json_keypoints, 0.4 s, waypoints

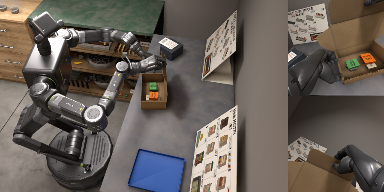R 625 -12 255, 74 32 -59, 62 1 79, 0, tips 16 40 124, 22 55 125, 6 52 125, -10 42 56, -22 42 51. L 550 116 90, 7 -43 -90, -99 -11 -2, 44, tips 15 -18 124, 21 -76 126, 4 -77 125, -12 -77 122, -28 -79 109. Base. Camera 573 -1115 1250, -3 66 -75, 100 3 -2
{"right": {"points": [536.0, -50.2, 325.5, 618.9, -12.2, 246.9, 631.3, -11.9, 262.6], "thumb": [15.8, 40.4, 123.7], "index": [21.5, 55.3, 125.4], "middle": [6.2, 51.9, 124.8], "ring": [-10.3, 42.2, 56.1], "little": [-21.8, 41.6, 50.7]}, "left": {"points": [542.1, 167.6, 197.9, 518.6, 112.8, 89.1, 581.8, 119.6, 90.6], "thumb": [14.9, -17.8, 124.2], "index": [20.6, -76.1, 125.5], "middle": [3.9, -76.6, 125.1], "ring": [-12.5, -76.7, 121.7], "little": [-27.7, -78.9, 109.0]}, "base": [0.0, 0.0, 0.000]}

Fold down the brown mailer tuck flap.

{"right": {"points": [505.4, -50.9, 280.5, 609.1, -12.6, 232.7, 615.8, -12.5, 251.6], "thumb": [17.1, 65.9, 112.2], "index": [20.2, 39.0, 118.5], "middle": [5.0, 39.4, 117.4], "ring": [-10.3, 43.2, 56.1], "little": [-21.4, 41.5, 50.6]}, "left": {"points": [541.2, 165.9, 187.3, 515.8, 112.3, 77.7, 583.1, 119.3, 79.6], "thumb": [8.1, -13.9, 124.4], "index": [20.6, -76.2, 125.5], "ring": [-12.5, -76.8, 121.7], "little": [-27.7, -79.0, 109.0]}}
